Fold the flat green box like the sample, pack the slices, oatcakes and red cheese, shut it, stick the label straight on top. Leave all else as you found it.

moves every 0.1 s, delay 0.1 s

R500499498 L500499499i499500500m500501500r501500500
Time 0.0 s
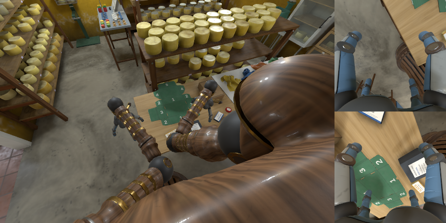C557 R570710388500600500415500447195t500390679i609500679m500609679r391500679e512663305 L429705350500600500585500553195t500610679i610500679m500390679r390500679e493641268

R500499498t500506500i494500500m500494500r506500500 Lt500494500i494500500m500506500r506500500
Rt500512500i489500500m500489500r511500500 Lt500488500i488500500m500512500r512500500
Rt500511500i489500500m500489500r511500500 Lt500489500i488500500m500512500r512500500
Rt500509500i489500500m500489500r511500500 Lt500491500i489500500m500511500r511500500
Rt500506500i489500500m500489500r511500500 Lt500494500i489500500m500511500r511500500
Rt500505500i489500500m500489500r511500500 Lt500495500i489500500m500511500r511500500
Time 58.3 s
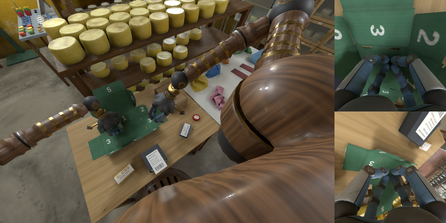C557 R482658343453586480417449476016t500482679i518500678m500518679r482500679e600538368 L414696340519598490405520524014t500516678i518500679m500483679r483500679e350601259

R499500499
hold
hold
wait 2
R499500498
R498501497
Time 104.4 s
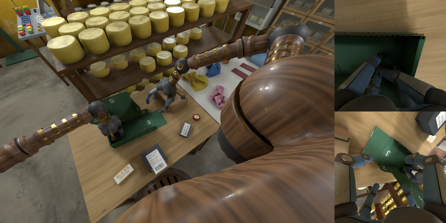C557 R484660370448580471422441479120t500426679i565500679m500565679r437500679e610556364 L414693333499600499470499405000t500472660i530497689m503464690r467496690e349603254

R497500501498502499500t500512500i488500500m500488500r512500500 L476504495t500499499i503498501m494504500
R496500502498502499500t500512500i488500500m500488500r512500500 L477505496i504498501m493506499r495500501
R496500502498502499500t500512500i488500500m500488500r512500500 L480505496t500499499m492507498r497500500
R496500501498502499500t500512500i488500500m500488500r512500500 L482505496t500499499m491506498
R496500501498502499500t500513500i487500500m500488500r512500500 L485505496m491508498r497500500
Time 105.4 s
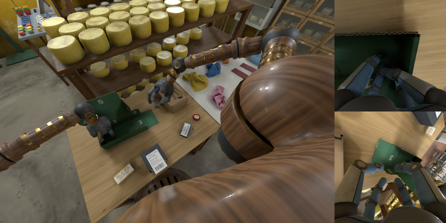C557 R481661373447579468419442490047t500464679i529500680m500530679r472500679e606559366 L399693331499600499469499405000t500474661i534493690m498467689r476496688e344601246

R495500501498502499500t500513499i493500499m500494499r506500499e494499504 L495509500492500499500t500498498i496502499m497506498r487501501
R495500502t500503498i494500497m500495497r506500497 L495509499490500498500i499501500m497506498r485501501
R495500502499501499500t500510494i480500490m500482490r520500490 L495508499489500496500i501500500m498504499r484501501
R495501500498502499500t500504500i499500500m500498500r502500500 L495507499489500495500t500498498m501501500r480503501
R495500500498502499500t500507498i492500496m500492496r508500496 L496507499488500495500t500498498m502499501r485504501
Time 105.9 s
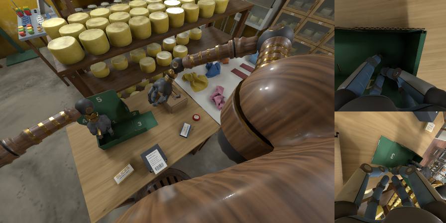C557 R478662374447578467418443495017t500479677i514500676m500516676r486500676e603559368 L398693332503599489469491405000t500475662i531495689m492473687r473494687e345600252

R496500501498502499500t500514492i481501487m500481487r518501487 L496507499488500494500m502498501r483505501
R496500502498502499500t500499502i505501503m500504503r495501503 L496507500488500493500t500498498r486505502
R495500501498502499500t500496503i504501503m500503503r496501503 L496507499491499494500m507497502
R495500500m500503502 Lm509496502r488504503
R495500500499501499500t500498501i504500502m500502501r496500502 Lm510495502r488505504
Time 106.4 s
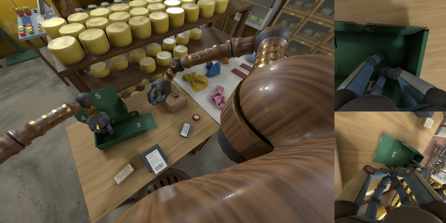C557 R476662375447578466417444500011t500483677i513500677m500514677r487500676e601560369 L398692333508597476469480407000t500476663i532495689m488475686r466496687e348600258

R495500501498502499500t500500501i505500502m500504502r495500502 Lt500498498m512494502r489505504
R496500501498502499500r496500502 Lm513493503
R496500501499501499500i502500501m500502501 Lm513493503r489504504
R496500501499501499500 Lm515493503
R495500501498502499500 Lm516493503r489502503
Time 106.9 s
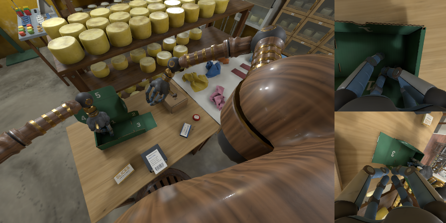C557 R474663376448578465416445504016t500482679i518500679m500517679r483500679e599561370 L397692333507597475468479407000t500477663i532495689m490474687r467498688e349599258

R495500500498502499500 Lt500498498m517493503r490503503
R495500501498502499500 Lm518493502
R496500501 Lt500498498m520491501r490502503
R496500501499501499500e493499504 Lt500498497m521492500r487502503
R496500501498502499500 Lm522492500
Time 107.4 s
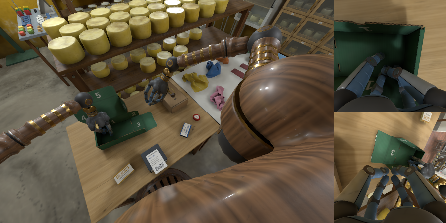C557 R472663377448577463416447509016t500482679i518500679m500517679r482500679e596561372 L397692333508597476469479407000t500477663i532495689m498472688r469500690e349600258

R495500501498502499500 Lt500498498m513493500r485498502
R495500501499501499500 Lt500498499m495498501r484497502
R495500501499501499500 Lt500497499m489500501r485496502
R496500501498502499500 Lt500497499m488498502r487495502
R496500501 Lt500498498m489501501r485494502
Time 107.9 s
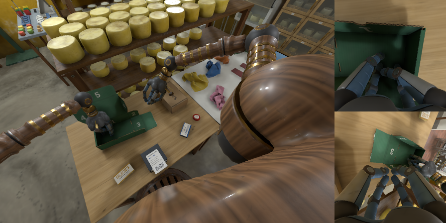C557 R470663378448577463415449513016t500482679i518500679m500517679r482500679e594561373 L397692333508597476469479407000t500474661i532495689m511466688r469501690e349599258

R497500500499501499500 Lt500499500m489503500r485493502
R497500499 Lt500499499m487501501r485492502
Lm490502500
Lt500500499m489502500r484491501
Lm488500500r484490501
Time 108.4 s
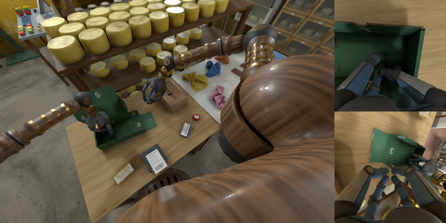C557 R469663379449577462415450515016t500482679i518500679m500517679r482500679e592561374 L397691333509597475469479407000t500474661i532495689m505468689r467500690e349599258

Lm487500500
R498500501 Lm486500500r488489500
R491505505498501499500 Lm485500500r489488500
R481512510496501499500e478515509 L499511498497499498500m484500499r489488500
R470520516495501499500e466526512 L498511498497497498500m484499499r491489501
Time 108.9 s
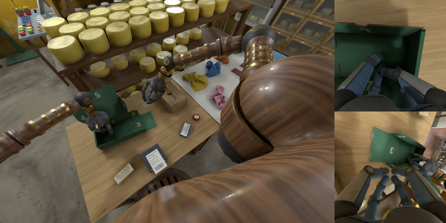C557 R467664380449577461414451516015t500482679i518500679m500517679r482500679e590563375 L398691333509597475469479407000t500475661i532495689m503469689r464498689e348599259

R462525520494502498500e456532513 L498511498497496498500t500499499
R457529516493502498500e450535511 L498510497497496497500m486501499r492492502
R456530509494502498500e450534507 L499510497497495497500m487500499r492493502
R460528502495502498500e455530503 L499510497497495497500m488499499r492494502
R467523497497502499500e463523501 L500510496497496496500t500500499r492494502
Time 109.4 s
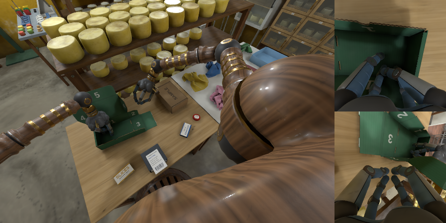C557 R447678388450572453414456524015t500482679i518500679m500517679r482500679e567580381 L398691333509597476475479406000t500475662i532495689m497471688r466494688e349600258

R478516496498502499500 Lt500499499m491497500r493495502
R487509497 Lm493496501r494497502
R494504498 Lt500498499m494497501r495498502
Lt500499499m495499500r493499502
L501511497m496501500r493500502
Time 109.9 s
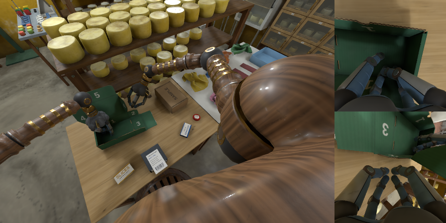C557 R437686387450571451413459528015t500482679i518500679m500517679r482500679e555587381 L398691333510597476478479405000t500475661i532495689m491470688r468492689e349600257

Lm497503499r491501502
L501511497497499496500m501504499r490502502
Lt500498498m499506499r490503502
Lt500498499m500506499
R499499500 Lt500498498m501507498r489504503
Lt500498498m502504500
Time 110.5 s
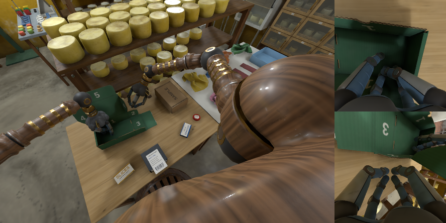C557 R437686387450571451413458528015t500482679i518500679m500517679r482500679e555587381 L398691334510597477478479405000t500476662i532495689m491472688r469493689e349600257

Lr489505503
Lm503503499r487505503
Lt500498498m504500499r487506502
Lm509499499r485506503
Re502515496 Lm506499500r486507503
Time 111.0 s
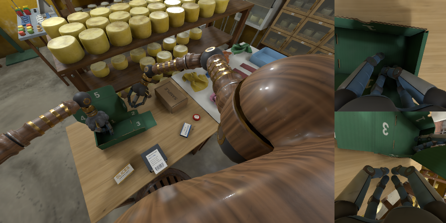C557 R437686387450571451413458528015t500482679i518500679m500517679r482500679e555587381 L398691334510597477479479405000t500476663i532495689m492472688r470494689e349600257

Re504522494 Lm507500500r487507503
Re503521494 Lt500499498m508501500r487508503
Re503521493 Lt500499499m508502499r482508503
R500501498e503523492 Lt500499498m507503499r482508503
R506504491499502501500e513523490 Lt500499499m501497500r483508503
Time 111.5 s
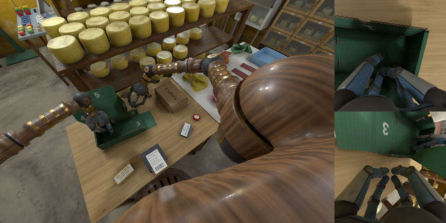C557 R437686387450571451413458528015t500482679i518500679m500517679r482500679e558596378 L398691334510597477478480404000t500476662i532495689m500470688r470495690e349600257

R512507482499505501500e525518489 L501511494t500498499m498493501r483509503
R516507474500508503500e536515487 Lm497492501r481509503
R517507470501509506500e544514483 Lt500498499m497491502
R514505469504510508500e544513481 Lt500499499m498491502r483511502
R507503469507511509500e541509481 Lt500499499m498492502r484511502
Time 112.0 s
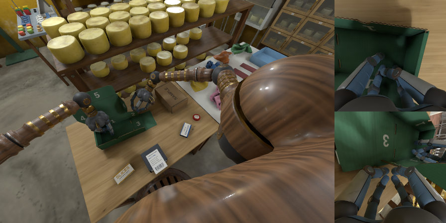C557 R443689378441568457419454537015t500482679i517501679m500517679r482500679e575605371 L398691334510597478478480404000t500474661i532495689m500467688r469494690e348600257

R500500473508510507500e528498490 Lt500498499m499501501r483511502
R496498479509508504500 Lm499493502r485509502
R495497483510508503500i501499500e499467514 Lm499495502r488505501
R496497485509506502500i502499500e492464517 Lt500499499m499497501r485503501
R497497489507504500500i502499500e491479511 Lr487502501
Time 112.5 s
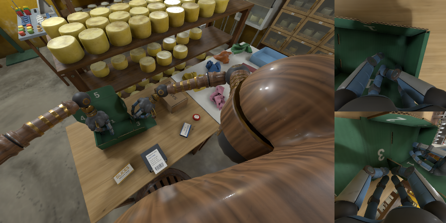C557 R443689365427566482434438542016t500482679i517500679m500517679r482500679e587595371 L398691334511597478478480404000t500473661i532495689m499468689r465503691e348600256

R496498490506503499500e497499502 Lm499497502r486502500
R496499491506502499500e505519491 Lr488501500
R496499494506503499500i502500501e510532483 Lt500500499m499498501r486500500
R496498495506504499500e509534481 Lt500499499m500498501r488499499
R496498495507504499500 Lm502497501r491498500
